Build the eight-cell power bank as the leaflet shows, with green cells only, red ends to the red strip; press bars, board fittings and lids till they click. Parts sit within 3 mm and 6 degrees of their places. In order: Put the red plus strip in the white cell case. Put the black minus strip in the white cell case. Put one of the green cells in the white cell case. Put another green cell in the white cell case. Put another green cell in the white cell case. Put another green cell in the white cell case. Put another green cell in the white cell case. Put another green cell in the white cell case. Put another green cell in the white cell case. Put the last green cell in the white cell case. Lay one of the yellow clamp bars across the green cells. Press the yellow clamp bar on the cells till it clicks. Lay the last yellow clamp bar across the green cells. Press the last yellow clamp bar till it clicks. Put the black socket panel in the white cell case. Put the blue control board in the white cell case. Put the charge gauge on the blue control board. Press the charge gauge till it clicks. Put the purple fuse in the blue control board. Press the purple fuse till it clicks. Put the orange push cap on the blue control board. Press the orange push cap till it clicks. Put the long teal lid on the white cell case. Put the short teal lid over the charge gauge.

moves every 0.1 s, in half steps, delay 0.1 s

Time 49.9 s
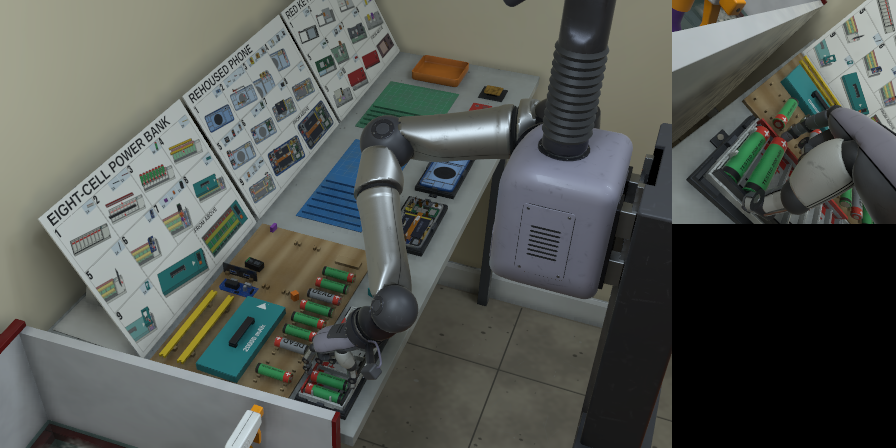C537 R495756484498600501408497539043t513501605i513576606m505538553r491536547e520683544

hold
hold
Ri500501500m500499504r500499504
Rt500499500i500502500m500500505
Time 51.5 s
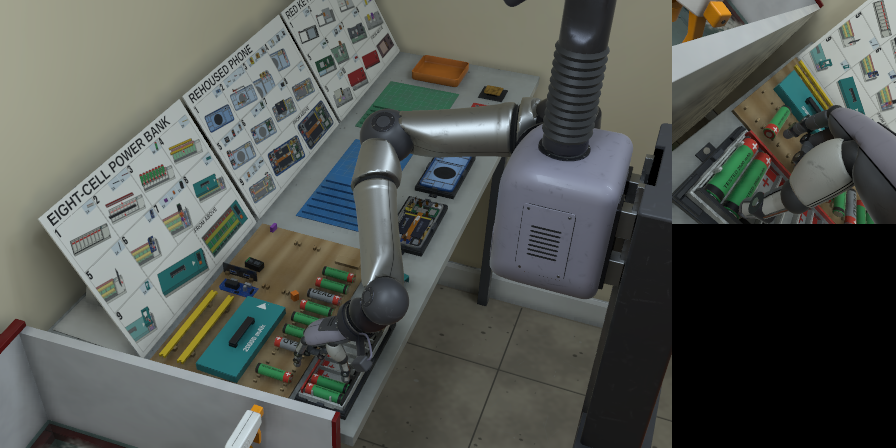C537 R490752485498600501408498539049t513497604i513582606m505536562r492534555e520681545

R398502535e504500515
R409510532499502498500
R434518522
R461524515
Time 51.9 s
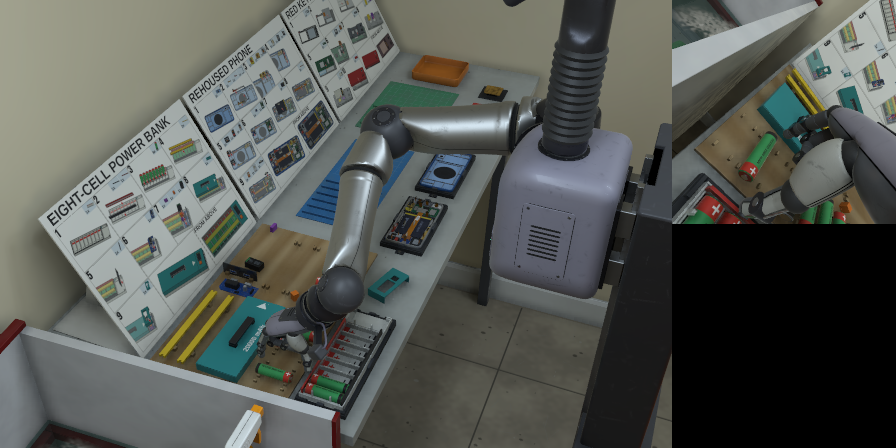C537 R475753490500600500408500540049t513497604i513582606m505536562r492534555e520680547

R482520506
R494514502500500500500
R497506500
hold
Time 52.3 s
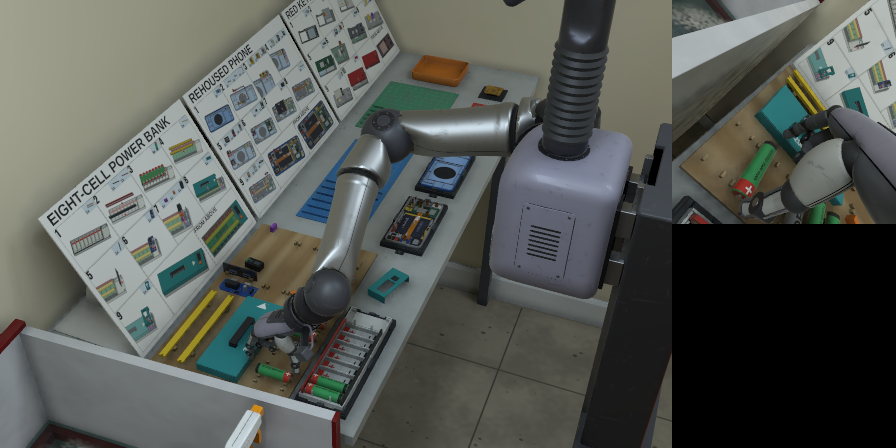C537 R472755492500600500408500540049t513497604i513582606m505536562r492534555e520682547

hold
hold
R500512500
R500522500
R500528500
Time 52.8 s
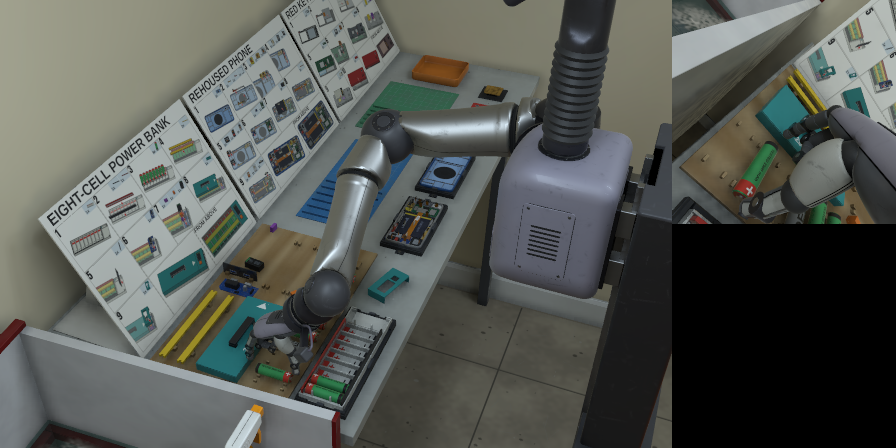C537 R472756492500600500408500540049t513497604i513582606m505536562r492534555e520682547

R502526499t500504500i500496500
R502518499t500505500
Rt500505500i500496500
Rt500505500i500496500
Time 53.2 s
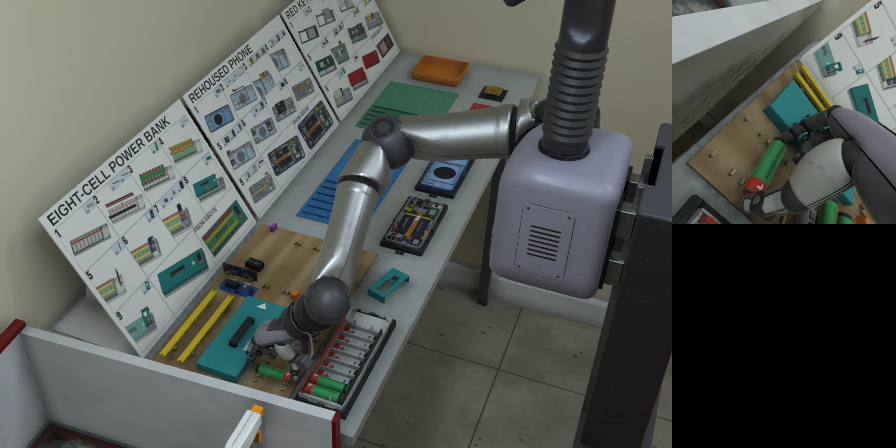C537 R472760492500600500408500540043t513501605i513578606m505536562r492534555e520684546

Rt500505500i500496500
Rt500501500i500501500
Rt500509500i500493500m500500499r500500499
Rt500517500i501484500m500500497r500500497
Rt501522499i502477499
R500490500m500500497
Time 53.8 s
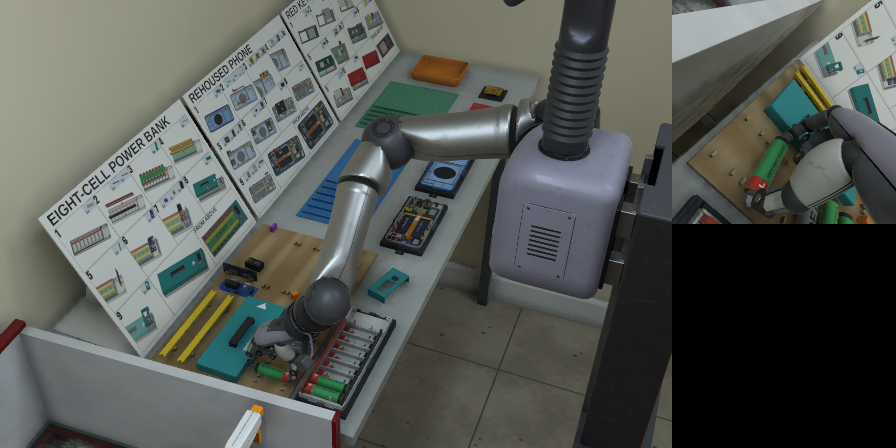C537 R472760492500600500408500540039t513504605i513576605m505536560r492534553e520684546

R503478500t501522497i501477498m500500497r500500498
R510462500r500500498
R520454497500498500500m500500497r500500498
R523462497500482500500r500500498
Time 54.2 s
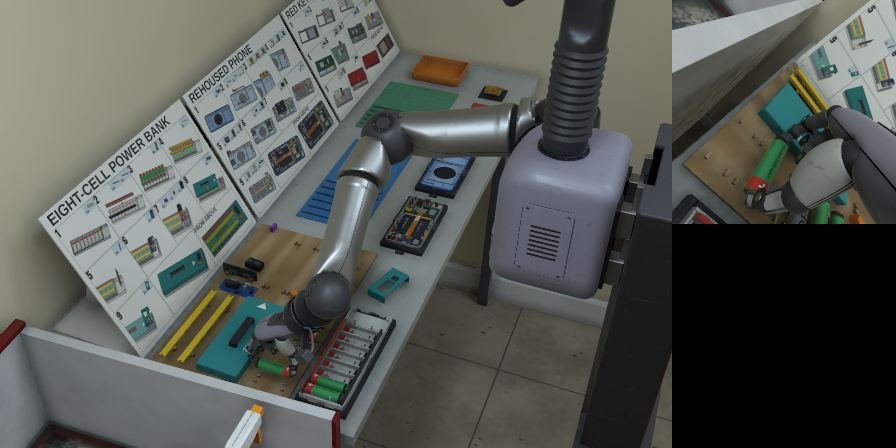C537 R472756492500600500408500540038t513505604i513575605m505536557r492534551e520682547

R520476497500460500500
R519488498500430500500m500500498r500501498e514472555
R520494497500404500500e520466565
R523496497500384500500e526460573
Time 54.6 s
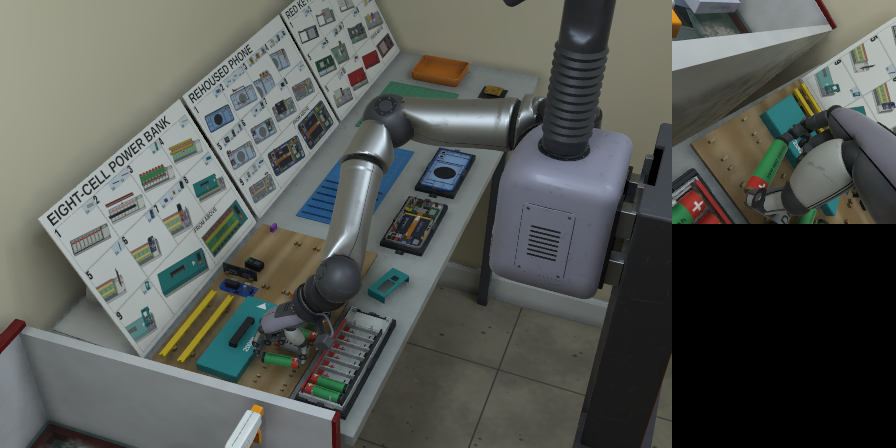C537 R476752491500600500401500517038t513505604i512575605m505536555r492535549e521677552

R528498497500372500500m500501499r500501499
R530498497499368498500
R534498495499368498500
R534498495497378500500
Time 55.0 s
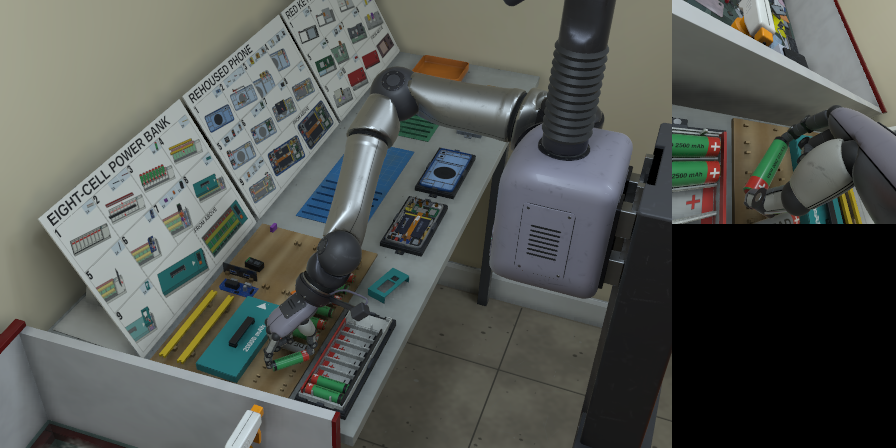C537 R480752491501600501413501451039t513505604i512575605m505537553r491536548e524670561

R526496495497390502500
R520494497495400504500e490376334
R518494501498394504500e493424355
R527496502500384500500e494478409
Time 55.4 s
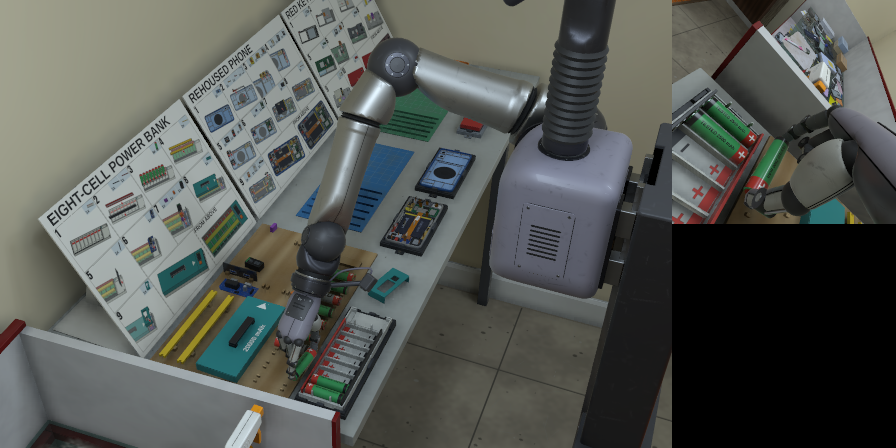C537 R484751489499600499457499410039t513505604i512575605m505537553r492536548e523650547

R535500503503372498500e490518457
R539502505505368496500e486542488
R535504503503366498500e481564502
R532504503503368498500e481574505
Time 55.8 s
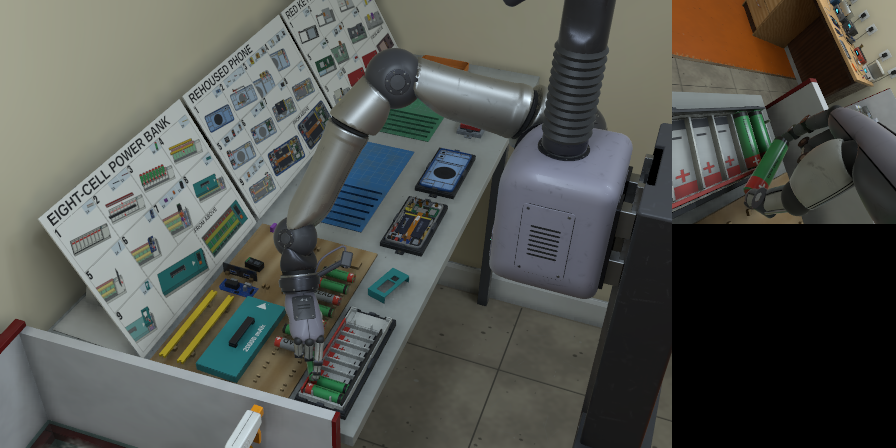C537 R489751489499600499524499403039t513505604i512575605m505537553r491536548e522650536

R525506503503372500500e484578502
R521506504503384500500e486576491
R515506504503406500500e492562489
R514506502503432500500e496544491
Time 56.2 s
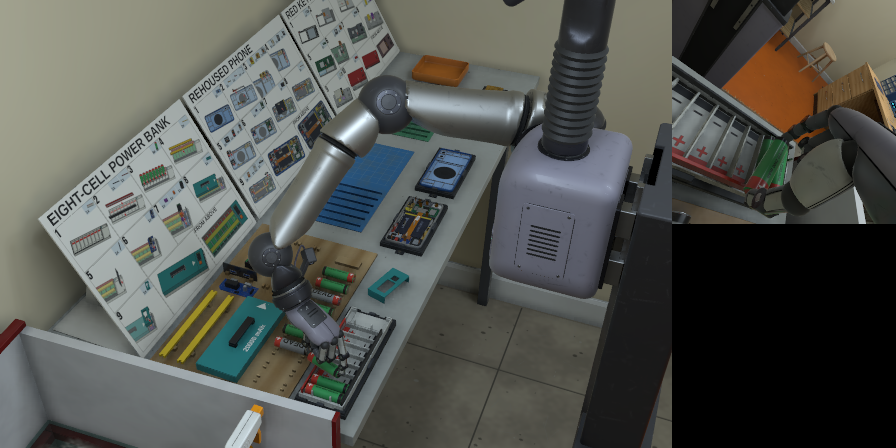C537 R494751489500600499580499440039t513505604i512575605m505537553r491536548e519661536

R518510501e498526501
R522514499e499518508
R519512498500492500500
hold
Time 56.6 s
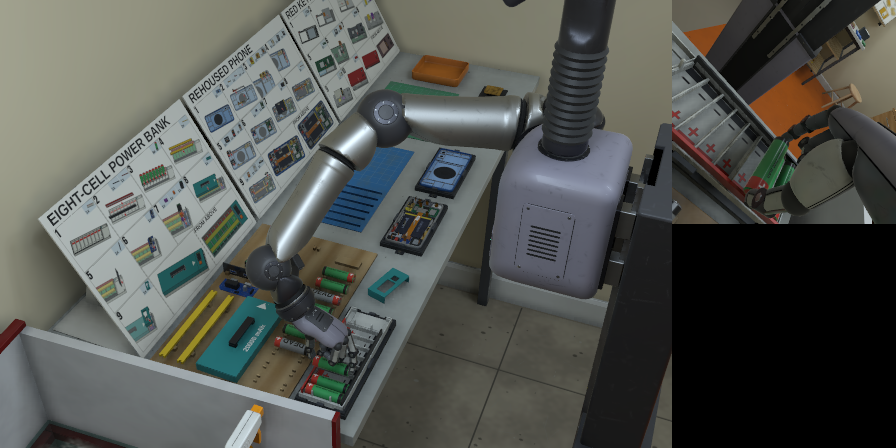C537 R497752489500600500591500459039t513505604i512575605m505537553r492536548e518667536

hold
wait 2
R500504500
R501504502501502502500
R501508502
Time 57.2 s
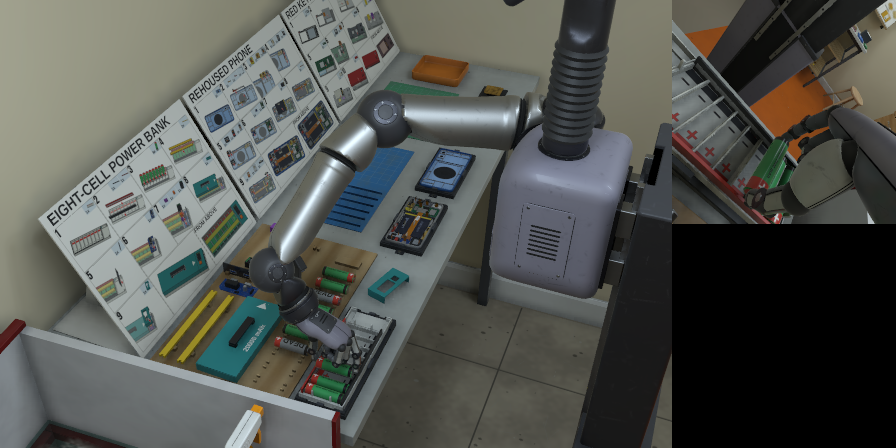C537 R497753489500600500592500460039t513505604i512575605m505537553r491536548e518667537

R501512502
R503516500
R502518499t500517499i501483499
Rt500506500i500494500
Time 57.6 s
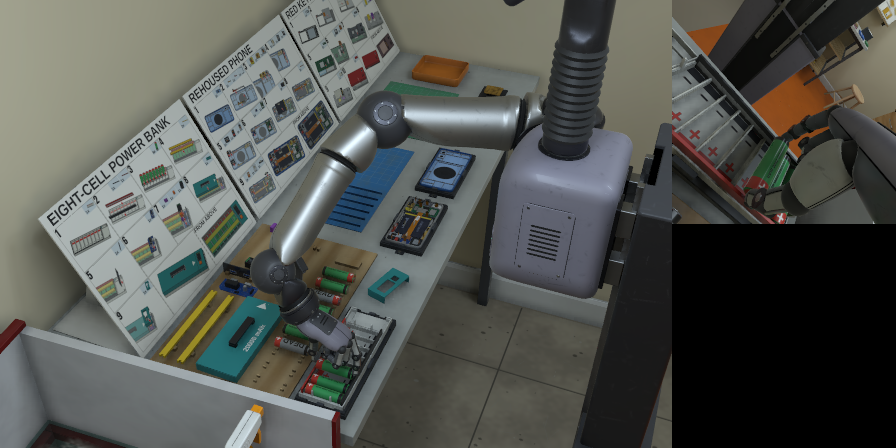C537 R498754489500600500592500460039t513505604i512575605m505537553r492536548e518668537

R500508500t500499500i500501500
Rt500498500i500502500
Rt500497500i500503500
Rt500496500i500504500
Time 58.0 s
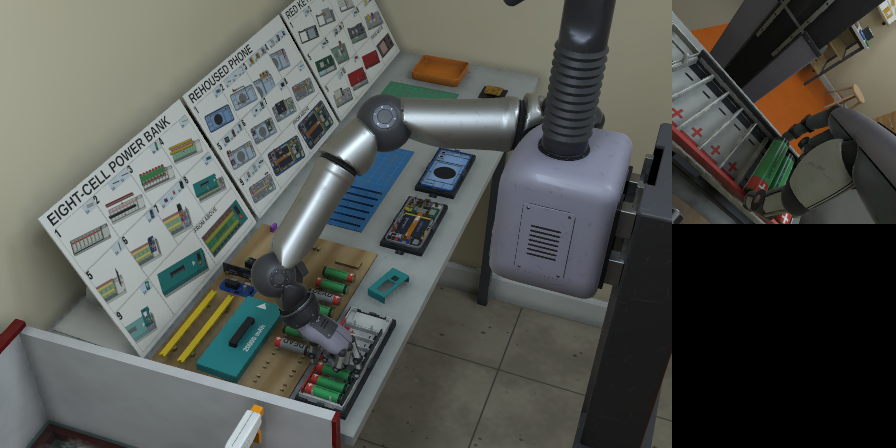C537 R498756489500600501592501460042t513503604i512577605m505537553r491536548e518669536

Rt500494500i500505500m500499504r500499503
Rt500496500m500500505r500499504
Ri501500500m500500505r500499505
Rm500500505r500499505
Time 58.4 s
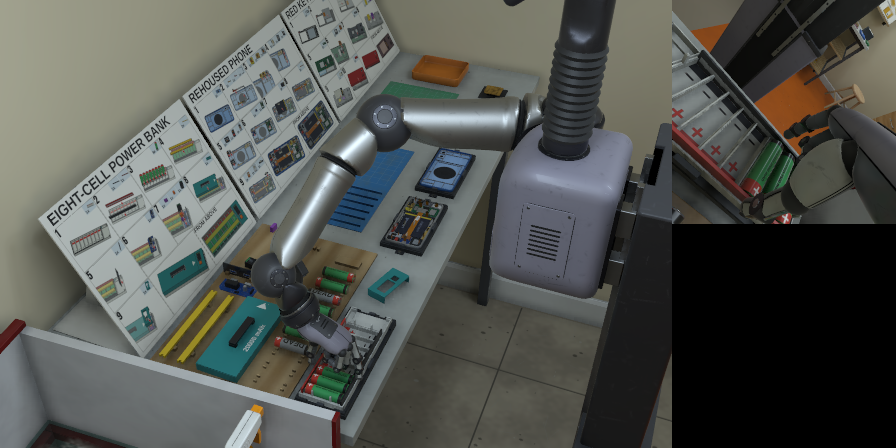C537 R498756489500600501592501460050t512497604i512583605m505536556r492535550e518669536

Rt500501500m500500504
Rm500500503
Rr500500501
Rm500500501r500500501
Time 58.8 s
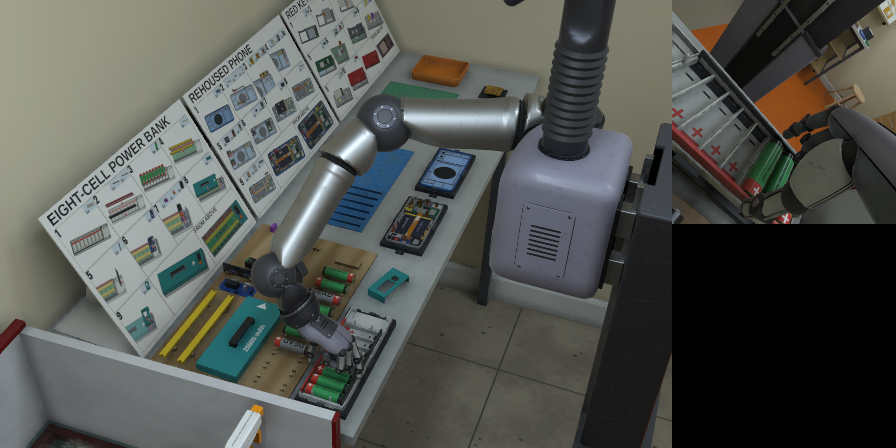C537 R498756489500600501592501460049t512498604i513581605m505537562r492534555e518669536

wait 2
R500490503
R496480508t500499500
R480476533
R463482561
R447490588
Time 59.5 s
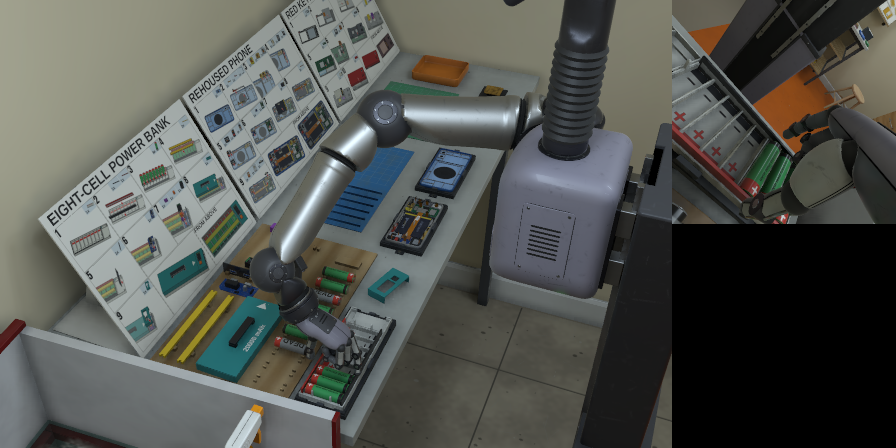C537 R497753491499600501592501460049t512497604i513581605m505537562r492534556e518667537

R439496604
R440504606
R445510597499500498500
R459518571
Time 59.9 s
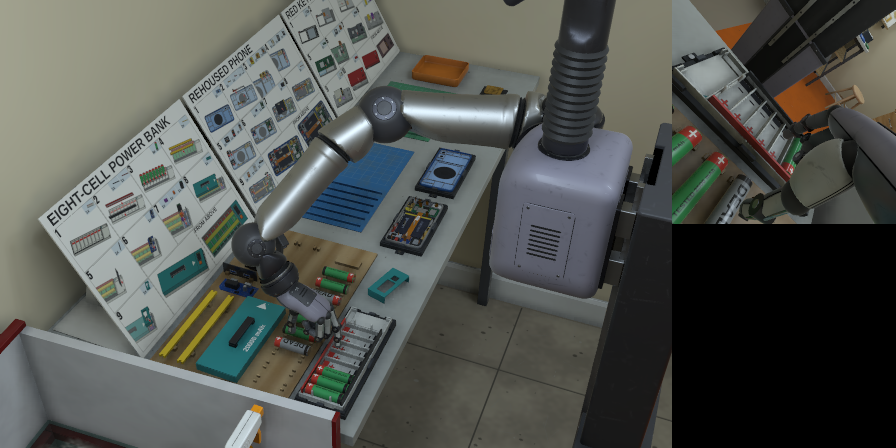C537 R488752505500600500591500460050t512497604i513581605m505537562r492534556e519669543

R475524547
R490522523
R496514508
hold
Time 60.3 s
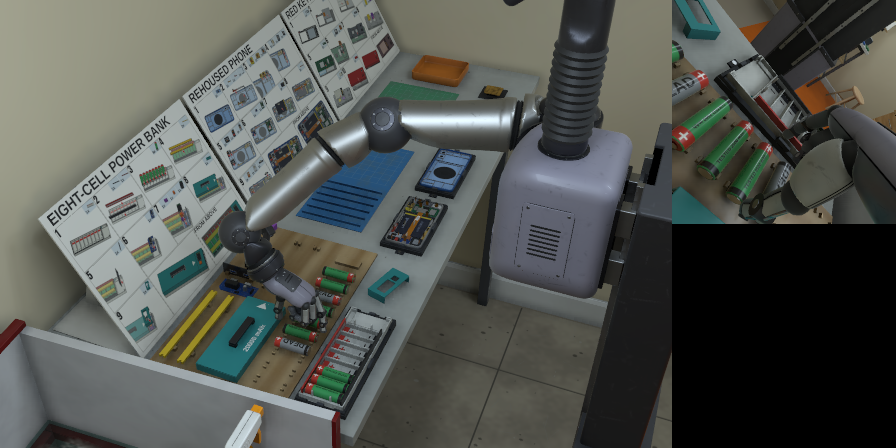C537 R483755515500600499591499460050t512497604i513581605m505537562r492534556e519675543

hold
R500502500
hold
R500502500
R500512500
R500520500
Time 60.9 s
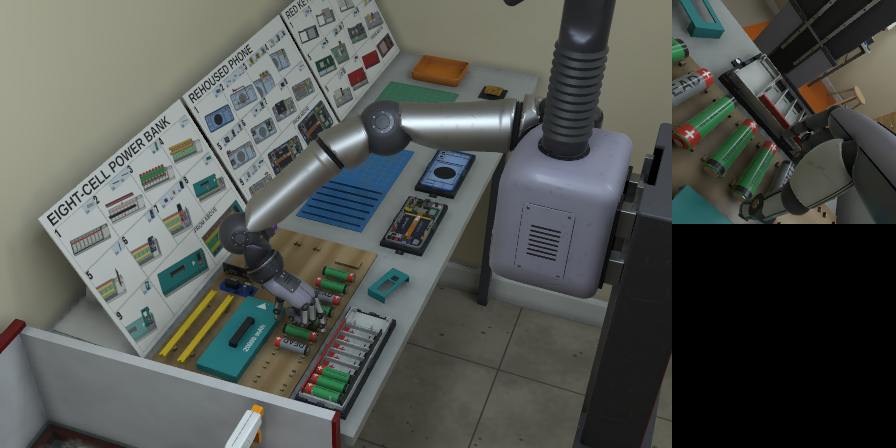C537 R482756515500600500591500460050t512497604i513581605m505537562r492534556e519675543

R502526499501498502500
R502526499t500506500i499495500
Ri500494500
R499510498500500500500t500506500
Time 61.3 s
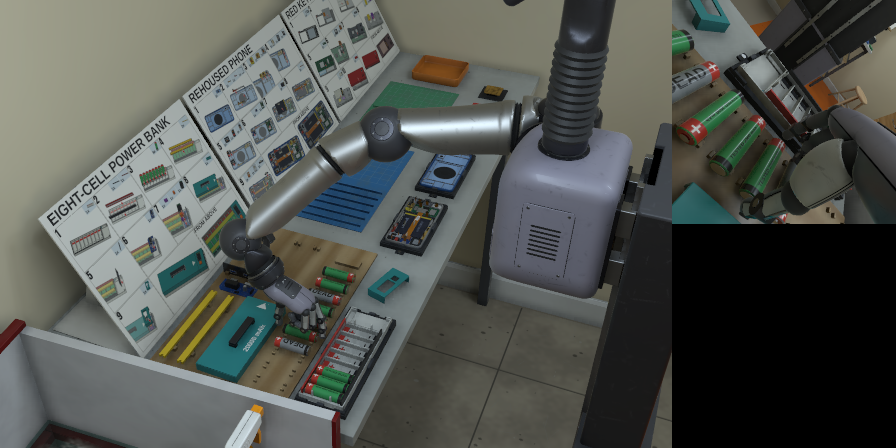C537 R482759515500600500592500460046t512500604i512579605m505537562r492534556e519678542

Rt500506500i500495500
hold
Rt501513500i501487500m500500498r500500498
Rt501521499i501479499m500500497
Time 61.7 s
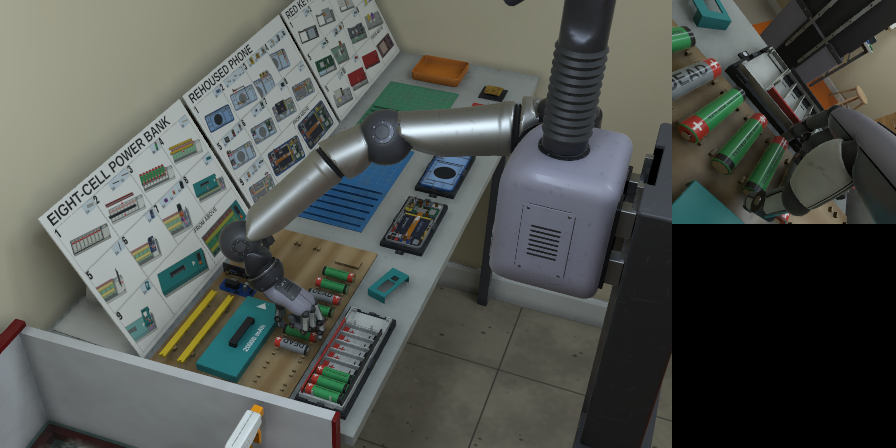C537 R482760515500600500592500460041t512503604i512576605m505537562r492534555e519679542

Rt502523499i502477499r500500497
Rt502524498i502476498m500500497
R500492500t501524498m500500497r500500498
R502480499r500500498
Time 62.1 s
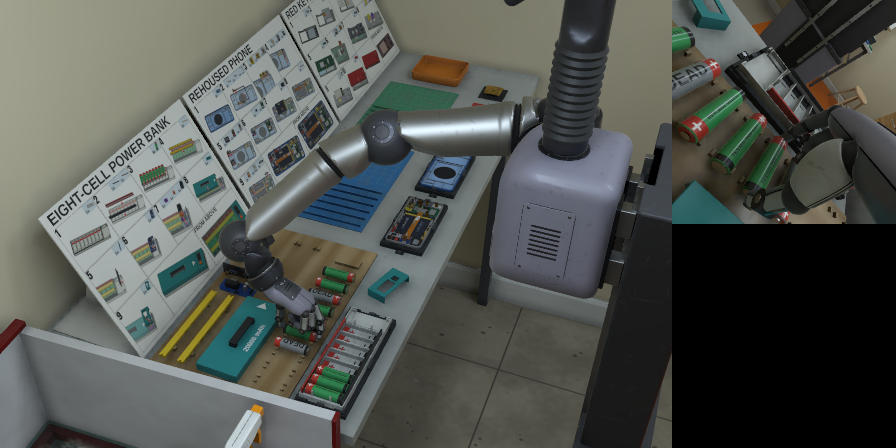C537 R482759515500600500592500460039t513504604i513574605m505537559r492534552e519679542

R508462491m500500497r500500498
R515454484500502500500
R517460482500518500500m500500498r500500498
R514476485500540500500m500500498r500501498
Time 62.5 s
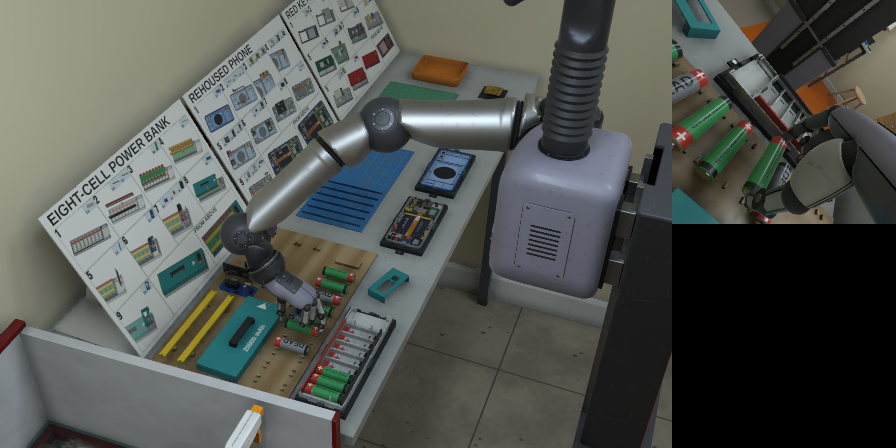C537 R483754514500600500591500460039t512504605i513574605m505537555r492534550e519674543

R512488486500570500500
R512494483500598500500
R515496481500616500500t502524498m500501499r500501498
R519496478498628501500
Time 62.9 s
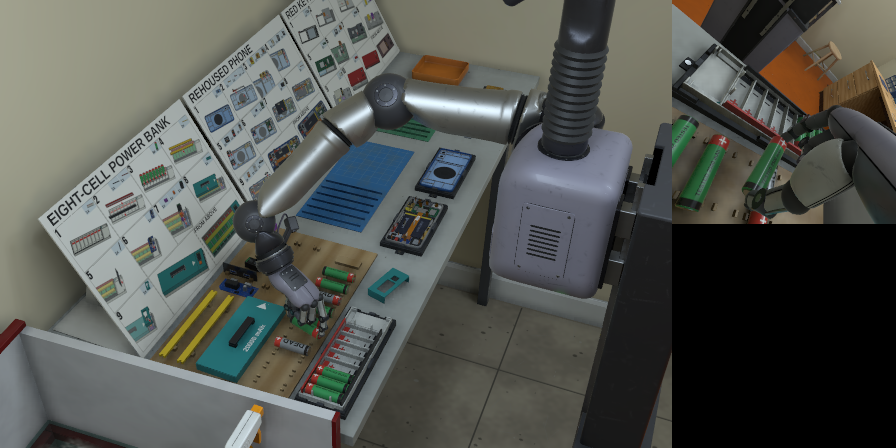C537 R485752511499600501570501428039t512504605i513574605m505537554r492535549e521668551

R522496476497632500500
R523496475497634500500
R524496472497636500500
R525498471497636500500
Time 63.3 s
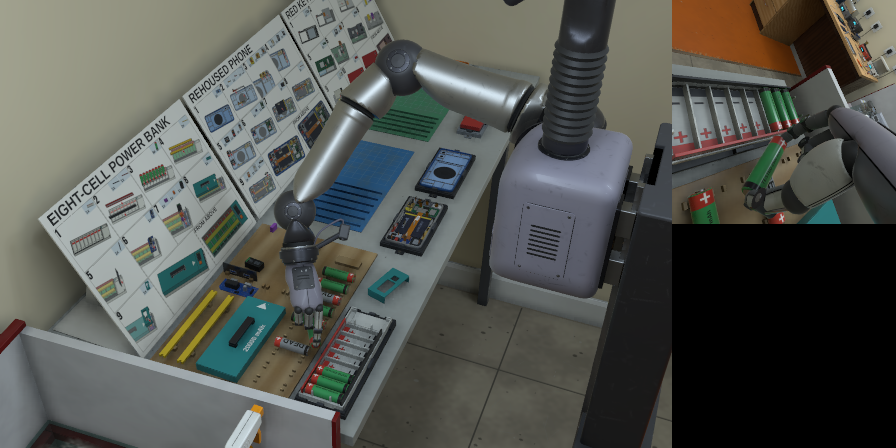C537 R488751507500600501506501400039t512504605i513574605m505538553r492536547e526658562

R525500471498636501500
R525500473500636500500
R523502475500636500500e486466442
R523502477501634502500e479486436
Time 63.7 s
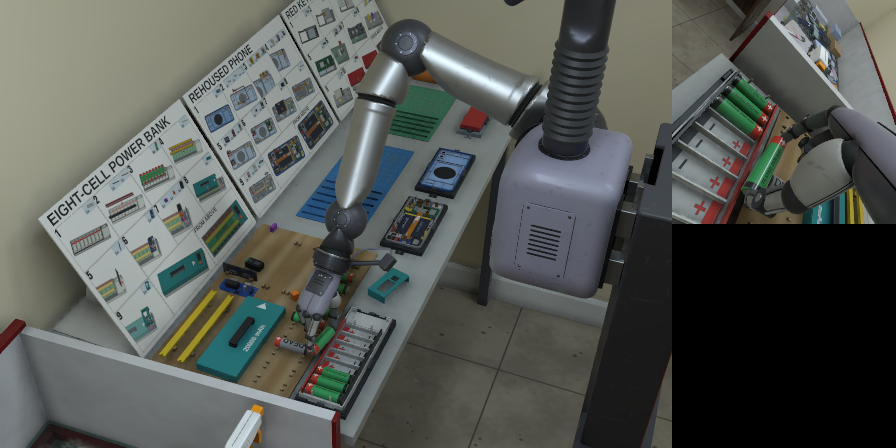C537 R492751502501600499437500422039t512504605i513574605m505538553r492536547e528649561

R521504481501634502500e474502432
R519502483503632500500e470516425
R519504483503628500500e469530426
R518504484503618500500
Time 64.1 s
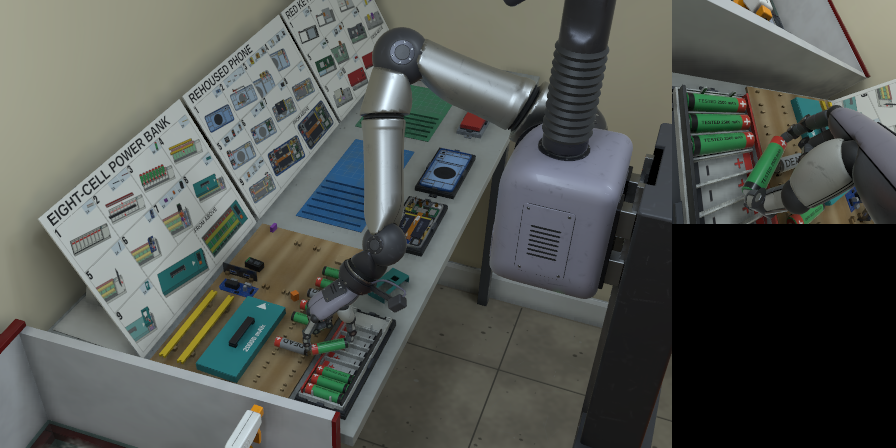C537 R495751498500600499401500484039t512504605i513574605m505538553r492536547e525648551

R516504485503596500500
R515504484503570500500
R514508482503542500500t503524498r500501500e487534470
R515514481e489534483
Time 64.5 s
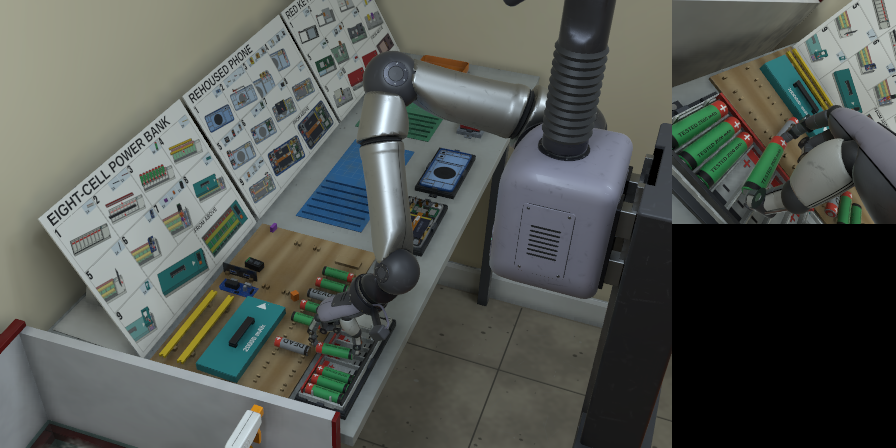C537 R498751496500600500406500534039t512504605i513574605m505538553r492536547e521653541

R512514486500508500500
hold
hold
R500502497
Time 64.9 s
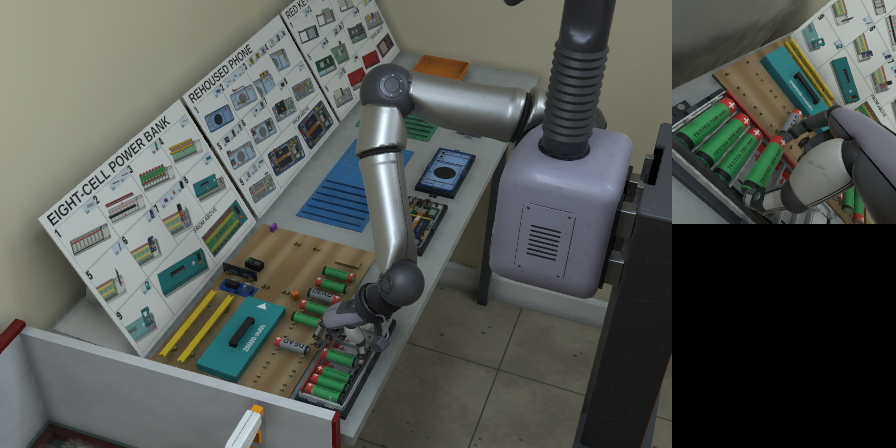C537 R500753494500600500408500540039t514504605i513574605m505538553r492537547e520657539

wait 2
R503502500
R503506500501498502500
R503512500e498512504
R503518500t500518499i500482499e496522505
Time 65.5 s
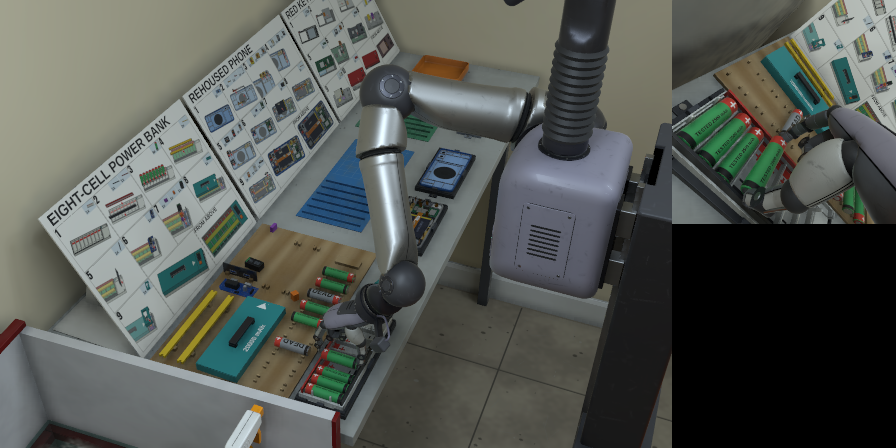C537 R500753494500600500408500540039t514504605i513574605m505538553r492537547e520658539

R501516502t500506500i500494500e497522510
Rt500499500i500501500e499514508
R500506500t500498500i501502500
Rt500497500i501503500
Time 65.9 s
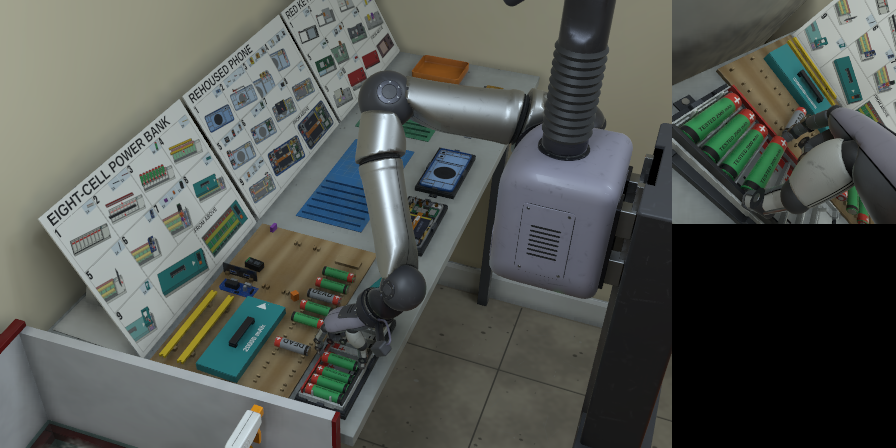C537 R500755494499600501408499539042t514503605i513576605m505538553r492537547e519661540

Rt500496500i500504500
Ri500504500m500499504r500499504
Rt499497500m500499506r500497505
Rt499499500m500499506r500498505
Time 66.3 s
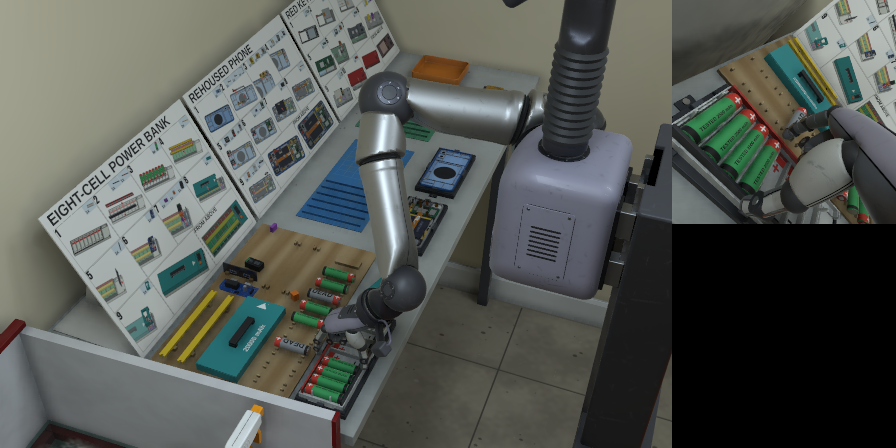C537 R500755494499600501408499539048t514498605i513581605m505537555r492536549e519661540

Rm500500505r500499504
Rm500500504r500500504
hold
hold
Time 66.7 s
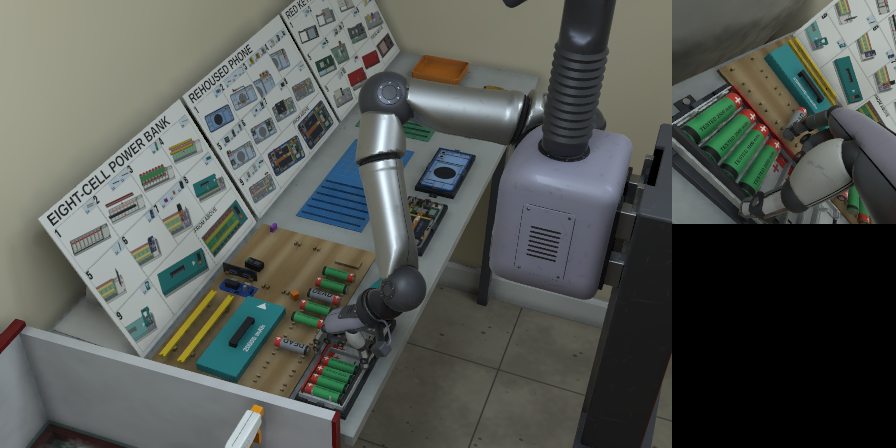C537 R500755494499600501408499539049t513498605i513581605m505536561r492534554e519661540

R498490504
R494480512t500499500
R480478540
R465484569
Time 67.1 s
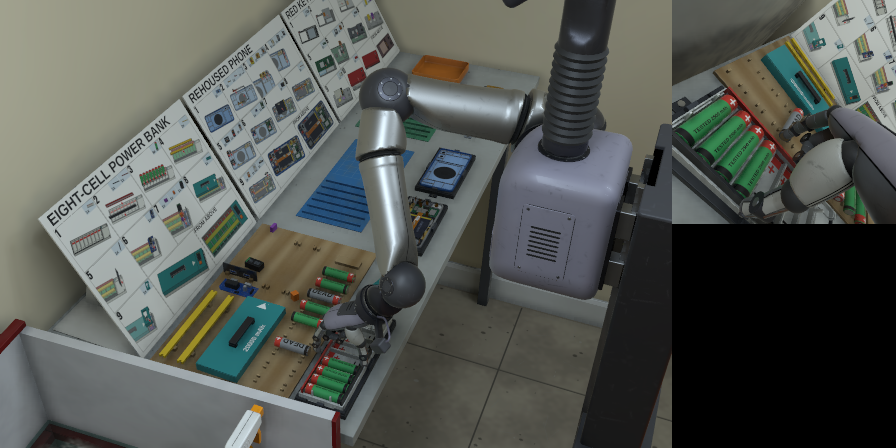C537 R499754495499600501408499539049t513497605i513581605m505537562r492534555e519660541

R451492597499500498500
R443498614
R444504615499502498500
R449508604
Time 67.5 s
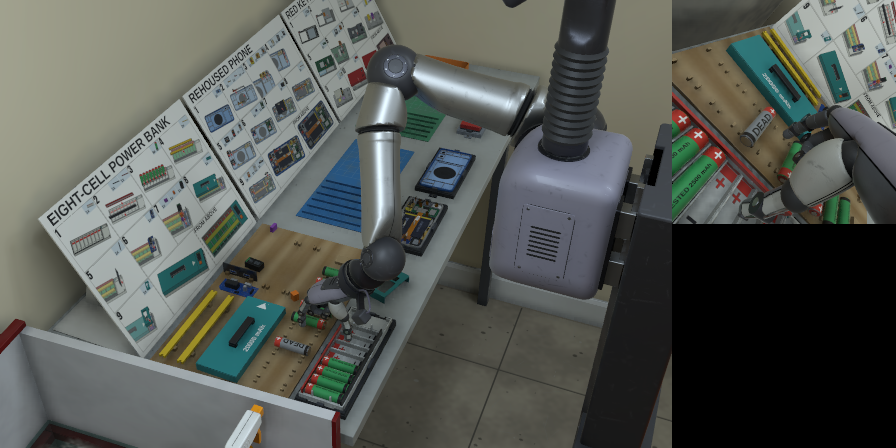C537 R492752510500600500408500539049t513497605i513581605m505537562r492534555e523655551

R462518579
R476524551
R488522527
hold
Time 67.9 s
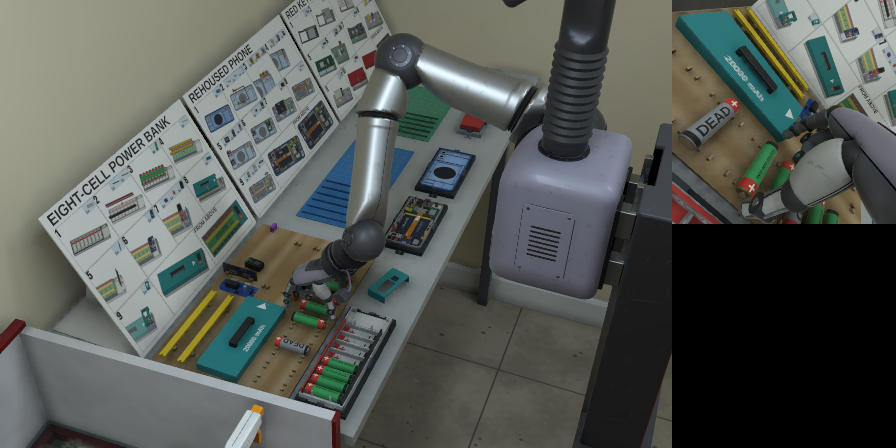C537 R486755522500600500408500540049t513497605i513581605m505537562r492534555e526654559

hold
hold
hold
R502512499
R502520499
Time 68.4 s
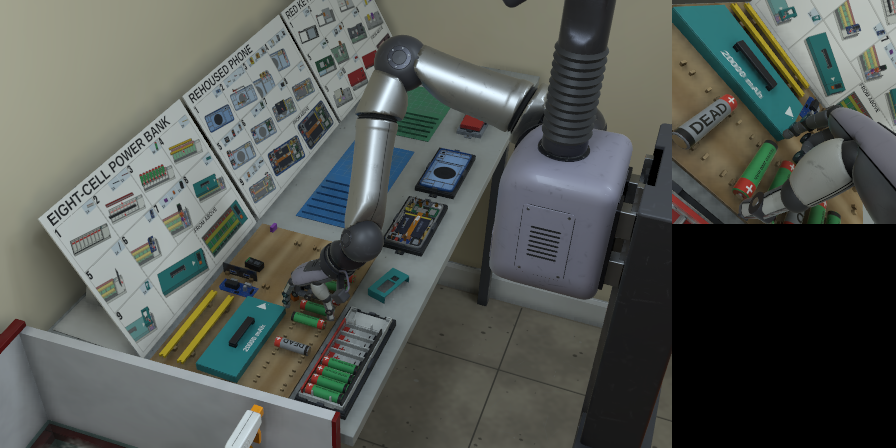C537 R486756523500600500408500540049t513497605i513581605m505537562r492534555e526655560

R502526499
R500524497t500504500i500495500
R500518497t500505500i500494500
hold
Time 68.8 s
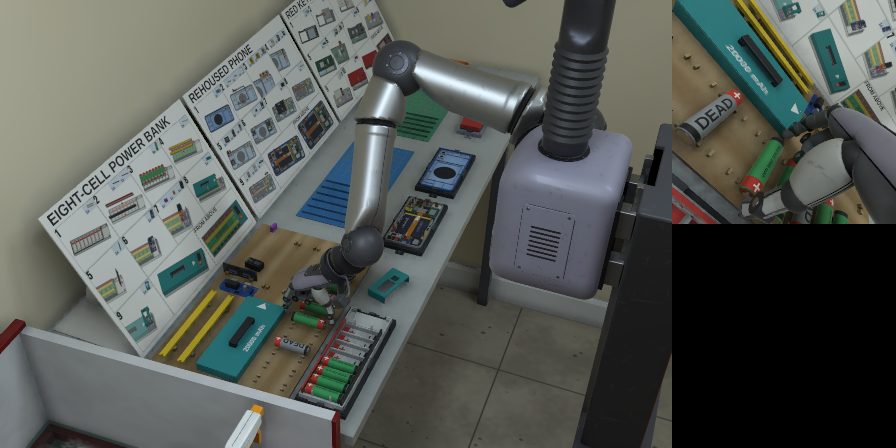C537 R486759523500600500408500540048t513498605i513580605m505537562r492534555e525658559

Rt500504500i500494500
Rt500501500i500498500
Rt500508501i500491501m500500499r500500499
Rt501517500i501483500m500500497r500500497
Rt501523499i501477498
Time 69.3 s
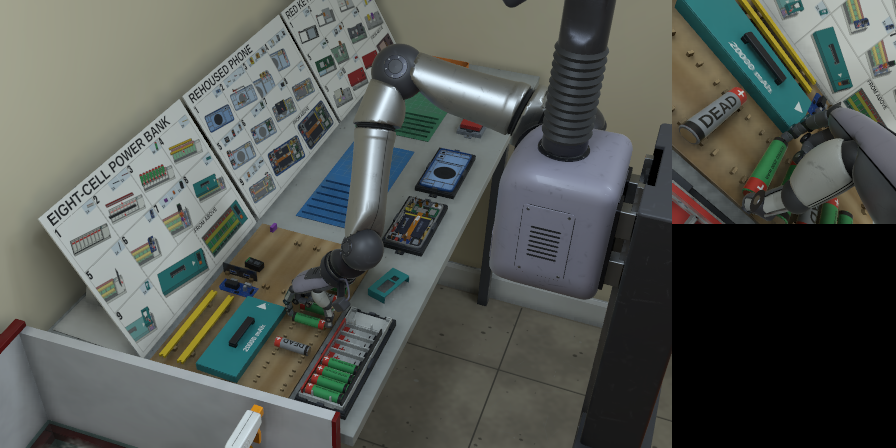C537 R486760523500600500408500540041t513502605i513575605m505537562r492534555e525659559

R500502500m500500497
R500492500m500500497r500500498
R502478499r500500498
R507462490m500500497r500500498
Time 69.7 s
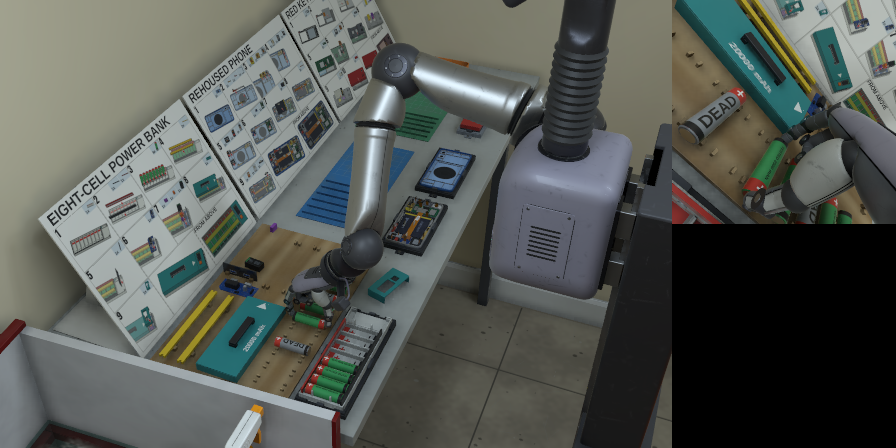C537 R486759523500600500408500540040t513503605i512573605m505537558r492534552e525658559

R512454483500496500500r500500498
R514462479500480500500
R512476483500460500500m500500498r500501498e515474516
R512488483500430500500e521480531
